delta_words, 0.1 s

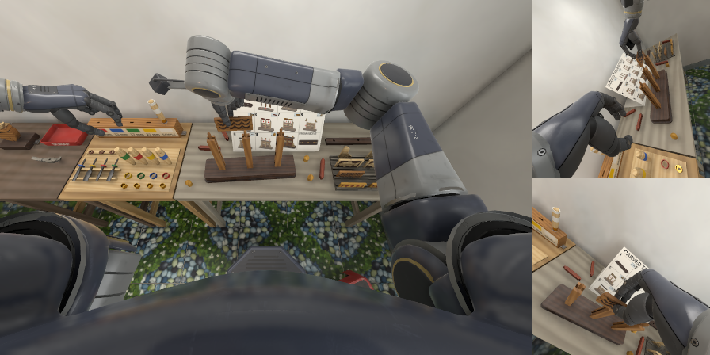R -110 374 387, 0 100 -1, -6 1 100, 3, tips 15 37 124, 23 55 125, 6 55 125, -10 43 56, -22 42 51. L -423 357 344, 17 98 12, -81 21 -55, 37, tips 15 -21 124, 23 -73 125, 6 -73 125, -10 -40 66, -21 -39 60. Base. Head 0 62. Camera 714, 0 88 47, 100 0 0

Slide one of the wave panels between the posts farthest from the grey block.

R left 30 down 20 away 19 ccw 1 close 3t502513495i499493498m499493497r500500500l500500500 L right 0 open 1t500499500i500500500m500500500r500500499l500500500 B500500500
